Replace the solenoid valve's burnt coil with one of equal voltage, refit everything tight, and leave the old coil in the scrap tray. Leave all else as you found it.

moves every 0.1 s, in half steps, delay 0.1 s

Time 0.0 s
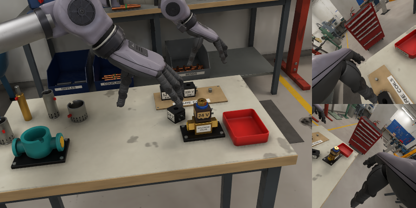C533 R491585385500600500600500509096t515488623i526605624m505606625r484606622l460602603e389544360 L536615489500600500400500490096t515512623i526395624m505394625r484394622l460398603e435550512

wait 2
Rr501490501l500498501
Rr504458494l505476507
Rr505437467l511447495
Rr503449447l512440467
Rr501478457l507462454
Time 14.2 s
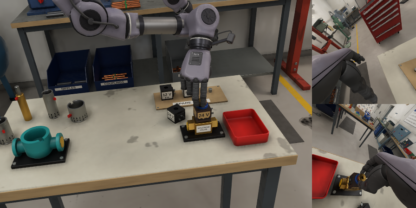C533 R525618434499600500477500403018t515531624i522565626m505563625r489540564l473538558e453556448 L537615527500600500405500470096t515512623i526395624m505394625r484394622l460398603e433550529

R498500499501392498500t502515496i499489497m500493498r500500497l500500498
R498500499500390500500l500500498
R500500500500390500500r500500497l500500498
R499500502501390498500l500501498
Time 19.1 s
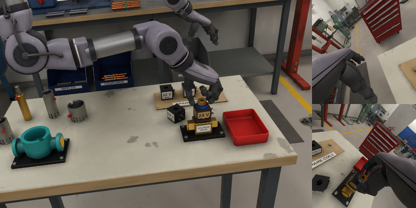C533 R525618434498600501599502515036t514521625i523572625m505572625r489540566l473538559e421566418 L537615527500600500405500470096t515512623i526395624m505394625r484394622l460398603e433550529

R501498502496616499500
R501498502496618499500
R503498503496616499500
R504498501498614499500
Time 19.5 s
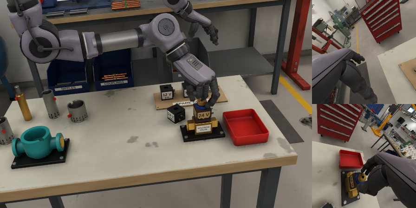C533 R525618434499600501578502438036t514521625i523572625m505572625r489540566l473538559e425567436 L536615527500600500405500470096t515512623i526395624m505394625r484394622l460398603e433550529

R502498499498614499500
R502498499498614501500
R502498501498616501500
R502496501498606501500
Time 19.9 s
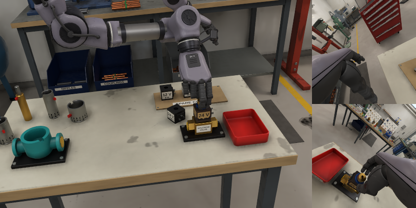C533 R525618434500600501507501400036t514521625i523572625m505572625r489540566l473538559e443561446 L536615527500600500405500470096t515512623i526395624m505394625r484394622l460398603e433550529

R501496498498570501500
R501496498498528501500
hold
hold
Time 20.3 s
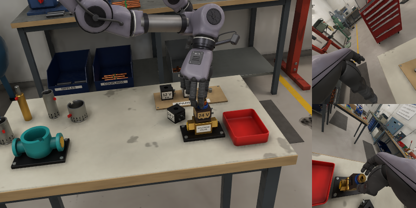C533 R525618434500600500458500409036t514521625i523572625m505572625r489540566l473538559e457554448 L537615527500600500405500470096t515512623i526395624m505394625r484394622l460398603e433550529

Rt501503500i500498500m500498500
R500500500502498501500t501506500i500495500m500495500
Rt500509500i499492500m500492500
R500500500500498500500t500505500i500495500m500495500
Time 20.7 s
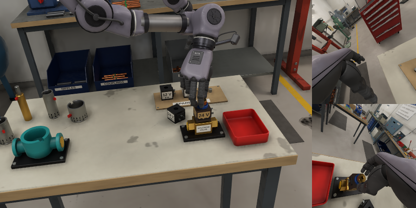C533 R525618434500600500458500409032t515524625i523570625m505570625r489540566l473538559e457554448 L537615527500600500405500470096t515512623i526395624m505394625r484394622l460398603e433550529

Rt500505500i500495500m500495500
R500500500500494500500t500502499i500499500m500499500
R500500500500480500500t501507498i500496499m500497499r500500498l500500499
R500502500500462500500t501509497i500495498m500497498r500500497l500500497
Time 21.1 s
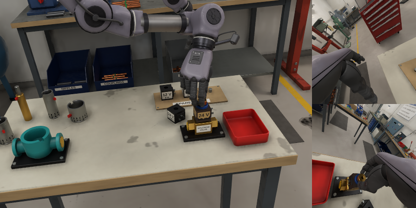C533 R525618434500600500460500408021t515529625i522565626m505564625r489540566l473538559e456555448 L537615527500600500405500470096t515512623i526395624m505394625r484394622l460398603e433550529

R500502500500432500500t501510497i500494498m500496498
R500500500500406500500t500511497r500500497
R498500499501394498500t500512497i499493499m500495499r500500497l500500498
R500500500501390498500t501514496i499492498m500494498l500500498
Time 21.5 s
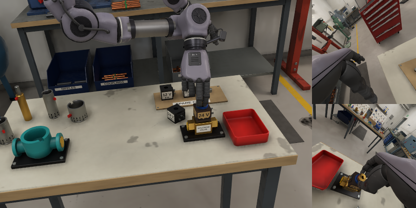C533 R525618434499600500504500400019t515530624i522565625m505563624r489540563l473538556e444560446 L536615527500600500405500470096t515512623i526395624m505394625r484394622l460398603e433550529

R500500500501390498500t501515496i499491498r500500497l500500498
R500500500501388498500t501516495i499491497m500493497l500501498
R499500502501390498500r500501497l500501498
R500500500500390500500l500501498
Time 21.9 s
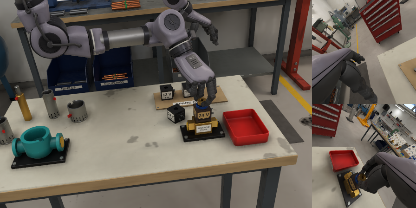C533 R525618434499600500574501432018t515531624i522564625m505563625r489540559l473538554e426566438 L536615527500600500405500470096t515512623i526395624m505394625r484394622l460398603e433550529

R500500500500390500500
R499500502500388500500r500501499l500501499
R499500502502392501500
R499500502502390501500
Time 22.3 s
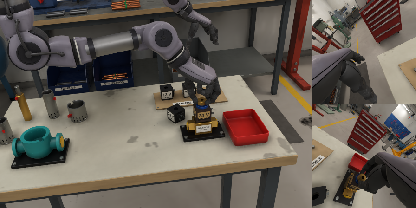C533 R525618434500600499600501506018t515531624i522564625m505563624r488541557l473539552e421567421 L536615527500600500405500470096t515512623i526395624m505394625r484394622l460398603e433550529

R499500502502390501500r500502499l500501499
R499500504502390501500
R499500504504390501500
R499500504503388503500
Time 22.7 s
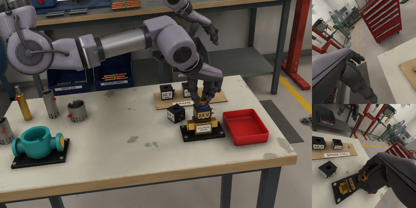C533 R525618434500600498567501575018t514531624i522564625m505563624r488543556l472540551e431562405 L537615527500600500405500470096t515512623i526395624m505394625r484394622l460398603e433550529

R499500504501390502500
R499500504502390501500
R497500503502392501500
R497500503499388502500
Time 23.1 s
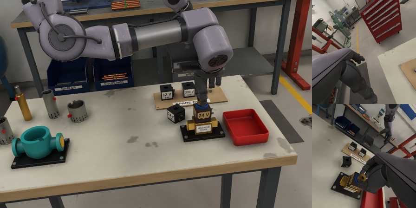C533 R525618434501600499494501600018t514530624i522564625m505562624r488543556l472540551e451556407 L537615527500600500405500470096t515512623i526395624m505394625r484394622l460398603e433550529

R497500503499388502500
R497498503499398502500
R497498503498432501500t503517495m500495498
R497498503498472501500
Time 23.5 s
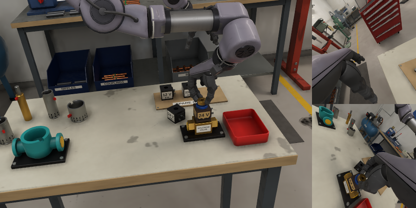C533 R525618434501600501426500567018t514530624i522564625m505562624r488543556l472540551e470547424 L537615527500600500405500470096t515512623i526395624m505394625r484394622l460398603e433550529

hold
hold
R500500500500500500500
hold
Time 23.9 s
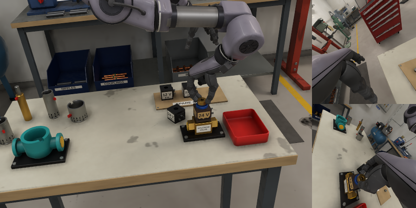C533 R525617434500600501418499557018t515529624i522563625m505561624r488543556l472540551e473544427 L537615527500600500405500470096t515512623i526395624m505394625r484394622l460398603e433550529

hold
hold
R500500500500500500500
hold
hold
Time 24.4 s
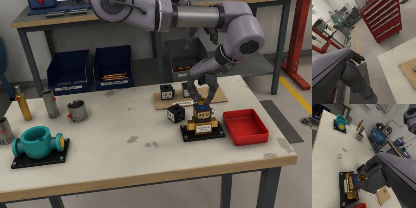C533 R526618434500600502418498557018t515530624i522563625m505561624r488543556l472540551e474544427 L537615527500600500405500470096t515512623i526395624m505394625r484394622l460398603e433550529

hold
R500500500500500500500
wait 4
R498500501498502499500t500509498i500495499m500498500
R496500501496504501500t500501500i500499500m500499500
Rt500499500i500501500m500501500
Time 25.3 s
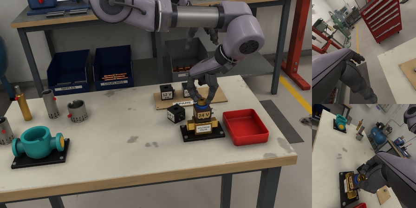C533 R525618434500600501418499557019t515529624i522564625m505562625r488543556l472540551e473544427 L537615527500600500405500470096t515512623i526395624m505394625r484394622l460398603e433550529

R498500501498502499500
Rt500500499i500502500m500502500
R498502499500510500500
R500502500500548500500t500497500i500505500m500504500
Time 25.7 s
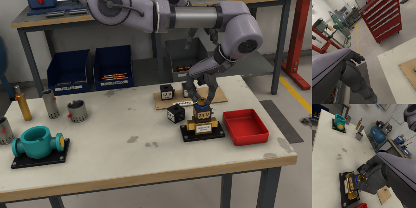C533 R525618434500600500419500559023t515526624i522565625m505563625r488543556l472540551e472545427 L537615527500600500405500470096t515512623i526395624m505394625r484394622l460398603e433550529

R501502498500588500500t500494500i501506500m500507500r500498504l500498504
R497500497500608500500m500507500r500499505l501497505
R498498499502614501500t500497500m500505501r500499505l501498506
R499498502502616499500r500499505l500499505
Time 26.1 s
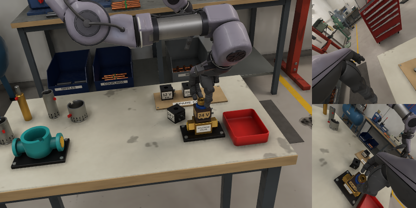C533 R525618434500600499468501595035t515521624i523571625m505570625r488542560l473538555e461552415 L537615527500600500405500470096t515512623i526395624m505394625r484394622l460398603e433550529

R499500502502616499500t500501500r500499505
R498500501502616499500r500499504l500500502
R499500502501616498500
R501500502501614498500r500499501
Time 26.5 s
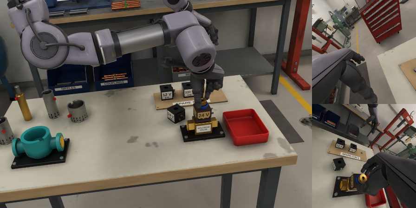C533 R525618434498600499548501588035t515522624i523572625m505572625r489541565l473537559e439559403 L537615527500600500405500470096t515512623i526395624m505394625r484394622l460398603e433550529

R501500502501612496500
R502498501499616496500
R499498502499614498500
R501498502498616499500
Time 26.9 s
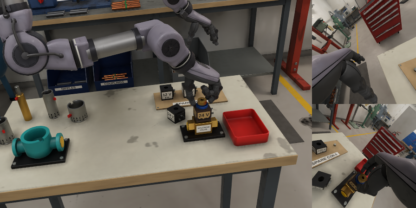C533 R525618434499600501597501525035t515522624i523572625m505572625r489540566l473537559e423565413 L536615527500600500405500470096t515512623i526395624m505394625r484394622l460398603e433550529

R502500501498616499500
R502500501496616499500
R501500502496614499500
R503498503496614499500
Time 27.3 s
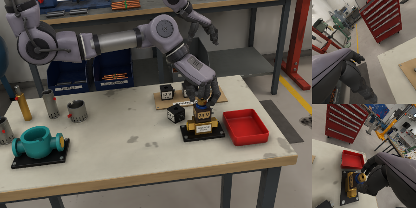C533 R525618434499600501584501446035t515522624i523572625m505572625r489540566l473537559e422567432 L536615527500600500405500470096t515512623i526395624m505394625r484394622l460398603e433550529

R504498501498614499500
R504498501498616501500
R502498501498616501500
R502496501498614501500
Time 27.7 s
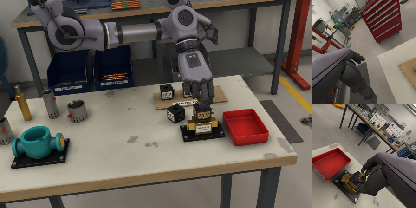C533 R525618434500600501518501402035t515522624i523572625m505572625r489540566l473537559e437563444 L537615527500600500405500470096t515512623i526395624m505394625r484394622l460398603e433550529

R501496498498606501500
R501496498498570501500
hold
hold
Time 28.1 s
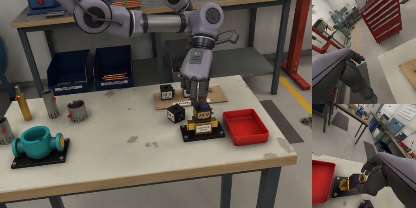C533 R525618434501600500458500409035t515522624i523572625m505572625r489540566l473537559e456555448 L537614527500600500405500470096t515512623i526395624m505394625r484394622l460398603e433550529

R500500500499500502500
R502498499
hold
Rt500502500i500499500m500498500
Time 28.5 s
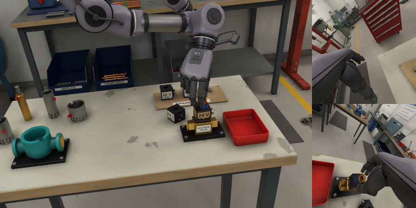C533 R525618434500600500458500409035t515522624i523572625m505572625r489540566l473537559e457554448 L537615527500600500405500470096t515512623i526395624m505394625r484394622l460398603e433550529

Rt500505500i500495500m500494500
Rt500508500i499492500
R500500500500498500500t500504500i500496500m500494500
Rt500504500i500495500m500494500
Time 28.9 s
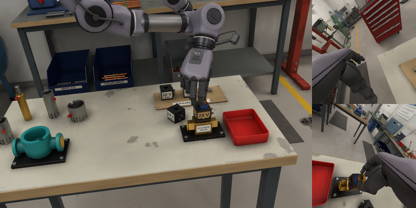C533 R525618434500600500458500409024t515528624i522566625m505566626r489540566l473537559e457554448 L537615527500600500405500470096t515512623i526395624m505394625r484394622l460398603e433550529

R500500500500498500500t500504500i500496500
R500500500500494500500
R499500502500480500500t500505499i500498499m500498499
R499502502500462500500t501511496i500495498m500495497r500500497l500500498
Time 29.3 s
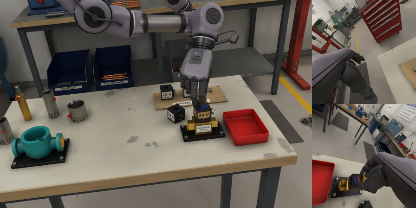C533 R525617434500600500462499408020t515529625i522564626m505562626r489540566l473537559e456555448 L537615527500600500405500470096t515512623i526395624m505394625r484394622l460398603e433550529

R500502500502432501500t502516494i499492497m500493496
R500500500502408501500t501510497i500494498m500496498r500500497l500500497
R500500500501392498500t501510497i499493498m500496498r500500497
R499500502501392498500t501512497i499492498m500495498l500500498
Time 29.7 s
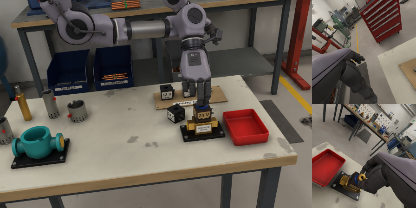C533 R525618434499600500514501401018t515531624i522565625m505561625r489540563l473538557e444561446 L536615527500600500405500470096t515512623i526395624m505394625r484394622l460398603e433550529

R499500502501388498500t501513496i499491498m500494498r500500497l500500498
R499500502501390498500t501514496r500501497l500500498
R499500502501392498500l500501498
R499500502500392500500i499490497m500493497r500501498l500501498
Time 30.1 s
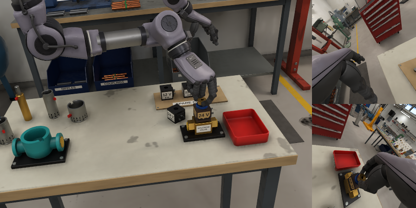C533 R525618434500600500580500441017t515531624i522565625m505562625r488541559l473538554e426566438 L536615527500600500405500470096t515512623i526395624m505394625r484394622l460398603e433550529

R499500502502390501500
R499500502502390501500t502513496r500501498l500501498
R499500502502392501500
R499500502502392501500
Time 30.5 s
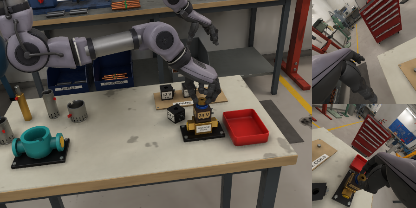C533 R525618434500600499599500515017t514531624i522564625m505562625r488542557l473539552e421567421 L537615527500600500405500470096t515512623i526395624m505394625r484394622l460398603e433550529

R499500504502390501500
R497500503502390501500
R497500503502388501500
R497500503501390502500
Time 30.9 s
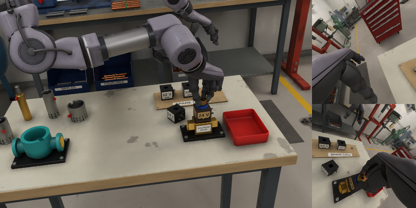C533 R525618434500600499558501581017t514531624i522564625m505561625r488542556l472539551e431562404 L537615527500600500405500470096t515512623i526395624m505394625r484394622l460398603e433550529

R498500501501390502500
R498500501501392502500t504515496m500494498r500501500l500501499
R498500501502392501500
R498500501499388502500
